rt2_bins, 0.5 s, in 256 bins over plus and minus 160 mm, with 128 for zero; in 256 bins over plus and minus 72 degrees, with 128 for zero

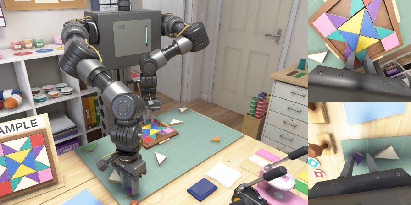R 649 -337 30, 0 0 -100, -97 -24 0, 37. L 338 -51 43, 0 0 -100, -66 -75 0, 26. Base. Camera 1165 -604 604, -74 52 -42, 58 82 0

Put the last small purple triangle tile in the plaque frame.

0 128 128 129 127 128 128 206 128 128 128 127 128 128 160 128 128 128
